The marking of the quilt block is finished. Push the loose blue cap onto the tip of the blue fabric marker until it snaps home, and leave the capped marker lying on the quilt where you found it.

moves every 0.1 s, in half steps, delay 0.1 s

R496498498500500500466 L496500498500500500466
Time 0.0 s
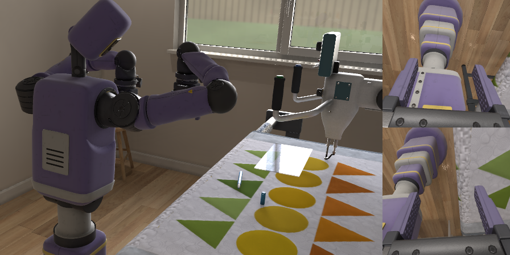C517 R499578539500600500591500459068e519550491 L452589560500600500591500459068e406550592

R504508498 L506500502502502498500
R516522496 L520504506502504494500
R532540492502502498500 L534506508504510488500
R548558491504506498500 L542506512508518480500
R560568485504508496500 L544508512512520476500
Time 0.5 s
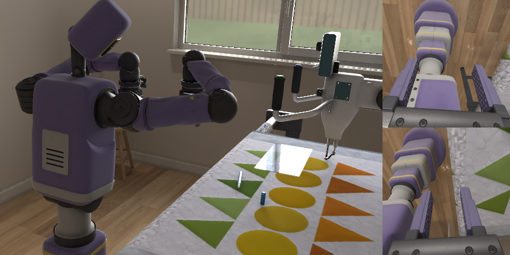C517 R505585538500600501591500458034e520556489 L458590562506600502589496454061e408551592

R568572479506508496500 L546508515512522474500
R570562463506508496500e479564448 L548506515512524472500
R571546445506508494500e469546442 L548508513512524472500
R571530431504508494500e465532442 L546508513512524472500
R573518425504510494500e465516448 L548506513512524472500
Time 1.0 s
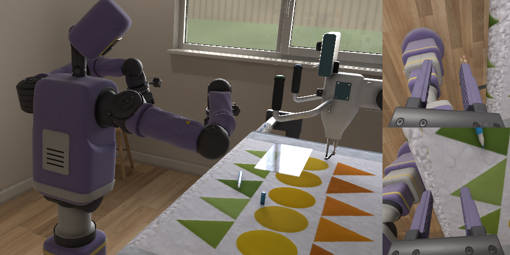C517 R525602528502600507587501451034e515575475 L472593566531595509573482434034e410554592

R575510423504510494500e467498452 L548504513512524472500
R577504423504508494500e474486464 L548506513512522472500
R575510431504508494500e482478474 L548506513512522472500
R569524439504506494500 L544504512510522474500
R550532457502504496500 L540504510508518478500
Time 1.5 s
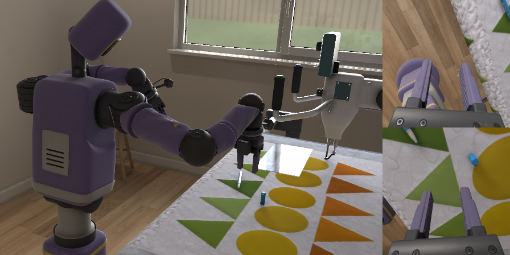C517 R546606508506599511583501444034e507574463 L486595570556582509551474418034e410560593

R522534480 L534504508506512486500
R506526494 L522502506504506492500
hold
R496500500
hold
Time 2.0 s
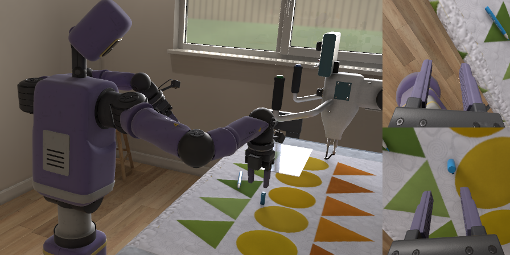C517 R552613504507599511582500443034e505574462 L493596572564577508543473414034e412564593

hold
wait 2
R494496500 L496498496
L494498496
R496496498
hold
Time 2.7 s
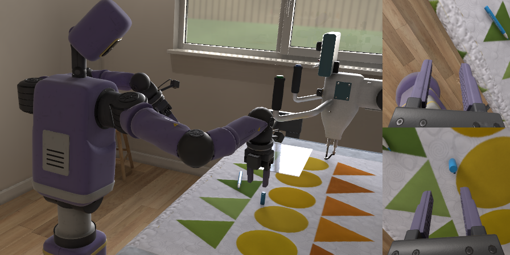C517 R551613504507599511582500443034e505574462 L492595571564577508543473414034e412564593

hold
R506502496
R516508494500500498500
R518520504
R516530514
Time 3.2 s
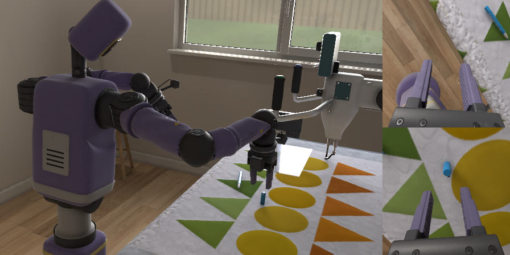C517 R554614503508599511582500443034e506574463 L492595572564577508543473414034e412564593

R510532514
R504530510
R500522504
R498514500
R498506500
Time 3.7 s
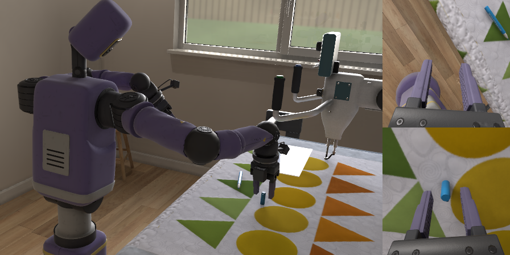C517 R557623506508599511582500443034e509574465 L492596572564577508543473414034e412564593

hold
hold
R496498498500500500466
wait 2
R496498500
hold
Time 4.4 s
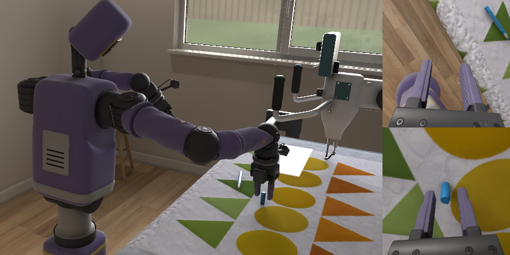C517 R557623506508599511582500443020e509574465 L492596572564577508543473414034e412564593

hold
hold
hold
R496484498 L508500496502504496500
R494468498 L522504492504506492500
R490450506500498502500e506500508 L528506488506512486500
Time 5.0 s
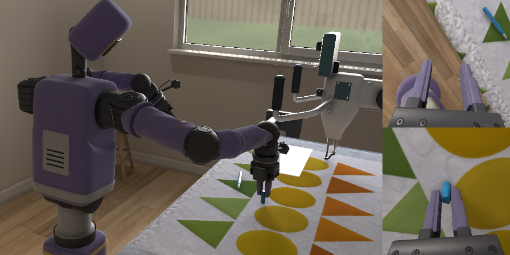C517 R557621506508599511582500443012e509574465 L494596571565575507540473413034e412564592

R486438520500496504500 L530504486508518482500
R476438542502490508500 L532504484508520478500
R465446562502484512500 L534504484510520474500
R461458576502484514500 L536504484510522474500
R461466580504484516500 L536504484510522474500
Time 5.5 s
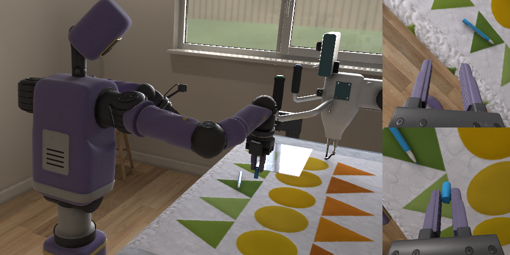C517 R551606517500599512587506451012e512571470 L504598568579561500520475405034e415570591

R459470580504484516500 L534504484512522474500
R459470580504484514500 L534504482512522474500
R459470582504482514500 L534504482510522474500
R459472582504484516500 L532504482510522474500
R457472582502484516500 L530502482510522476500
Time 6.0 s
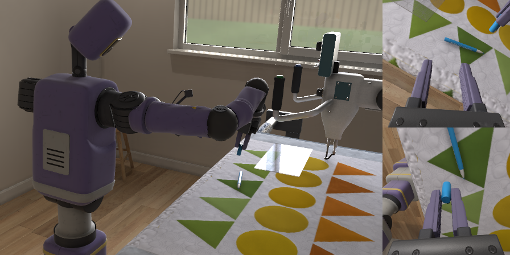C517 R541598540484598513592520465012e520565484 L515599563590541487494483402034e419578588

R455472580502484514500 L528502484510518478500
R451478569504488510500 L526504486508514484500
R449486555504492506500 L520504486504508490500
R456494534 L510500490502504494500
R464500516
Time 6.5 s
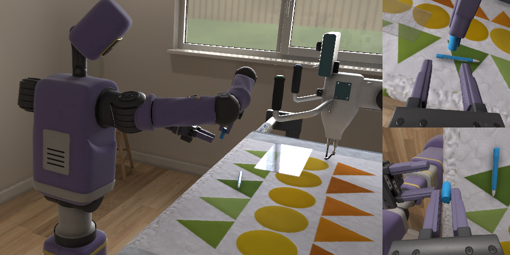C517 R529593559473596512593529476012e523561501 L523601560593529478479492403034e424580584

R478502506
R492500500500500502500
hold
hold
hold
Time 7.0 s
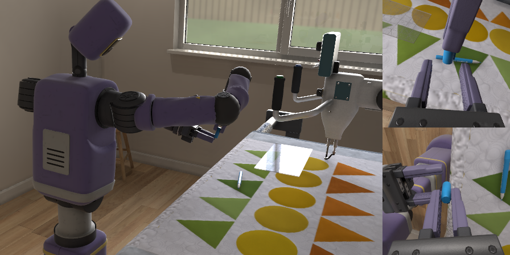C517 R526594560472595512592530476012e523561501 L524601560593529477479492403034e425579584

hold
R494498498 L494498496
L492498496
hold
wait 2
R486502500500500498500
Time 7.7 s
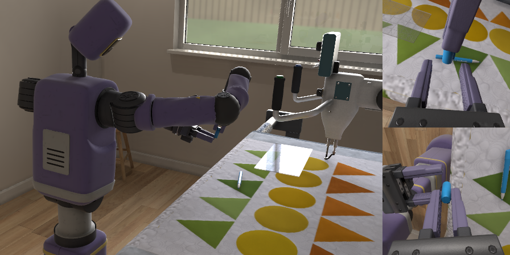C517 R526594560472595512592530476012e523561501 L523601560593529477479492403034e424580584

R474506502e498492500
R476508502e500496502
R482508500
R490506498500500500500
hold
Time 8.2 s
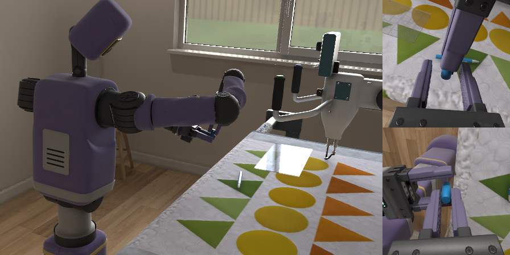C517 R522596561473596512593529476012e523560501 L523601560593529477479492403034e424580584

hold
L496498496500500500466
hold
hold
hold
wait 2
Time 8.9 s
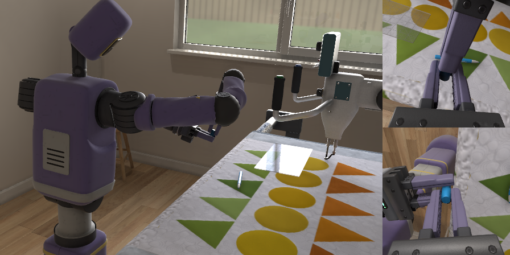C517 R522596561473596512593529476012e523560500 L523601560593529477478492403014e425580584

hold
hold
R496498498500500500518
hold
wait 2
R498496498
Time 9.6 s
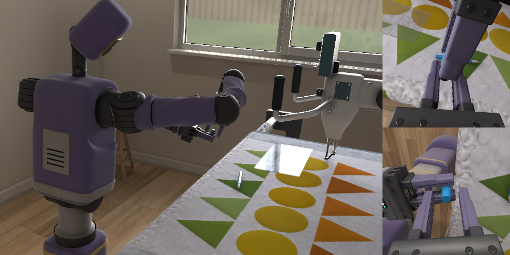C517 R522596561473596512593529476030e523560500 L523601560593529477479492403014e425580584

R498492498
R498488498
R500482496
R504478494498500498500 L494500490504500498500
R508476490498498498500 L494502480510502496500
